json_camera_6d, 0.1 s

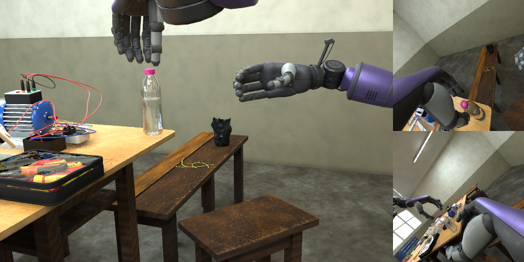R 201 -164 1424, -60 33 -73, -80 -18 57, 96, tips 26 21 218, 37 143 219, 7 143 219, -22 144 213, -48 147 191. L -142 -228 1289, 3 97 26, 39 22 -89, 76, tips 26 -31 218, 36 -133 219, 7 -133 219, -22 -134 213, -48 -138 191. Camera 1129, -3 -97 -26
{"right": {"position": [0.201, -0.164, 1.424], "rotation": [-0.051, -0.927, -0.371, -0.799, -0.185, 0.572], "gripper": 0.096, "thumb": [0.026, 0.021, 0.218], "index": [0.037, 0.143, 0.219], "middle": [0.007, 0.143, 0.219], "ring": [-0.022, 0.144, 0.213], "little": [-0.048, 0.147, 0.191]}, "left": {"position": [-0.142, -0.228, 1.289], "rotation": [0.919, -0.131, 0.371, 0.392, 0.225, -0.892], "gripper": 0.076, "thumb": [0.026, -0.031, 0.218], "index": [0.036, -0.133, 0.219], "middle": [0.007, -0.133, 0.219], "ring": [-0.022, -0.134, 0.213], "little": [-0.048, -0.138, 0.191]}}

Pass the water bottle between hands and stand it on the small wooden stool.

{"right": {"position": [0.199, -0.156, 1.424], "rotation": [-0.016, -0.952, -0.307, -0.786, -0.177, 0.592], "gripper": 0.096, "thumb": [0.026, 0.021, 0.218], "index": [0.037, 0.143, 0.219], "middle": [0.007, 0.143, 0.219], "ring": [-0.022, 0.144, 0.213], "little": [-0.048, 0.148, 0.191]}, "left": {"position": [-0.141, -0.229, 1.289], "rotation": [0.919, -0.131, 0.372, 0.393, 0.228, -0.891], "gripper": 0.076, "thumb": [0.026, -0.031, 0.218], "index": [0.036, -0.133, 0.219], "middle": [0.007, -0.133, 0.219], "ring": [-0.022, -0.134, 0.213], "little": [-0.048, -0.138, 0.191]}}
